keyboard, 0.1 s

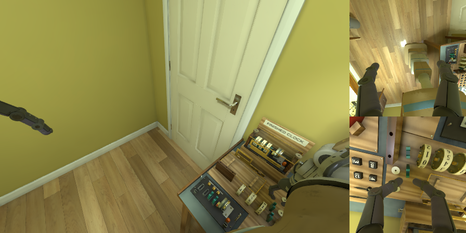R 443 662 229, 0 100 0, -75 0 66, 21, tips 0 -19 146, 0 19 146. L -334 209 170, 0 100 0, 87 0 50, 126, tips 0 75 146, 0 -74 147. Base. Head -30 40. Camera 739, 0 65 76, 100 0 0

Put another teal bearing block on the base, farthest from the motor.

-
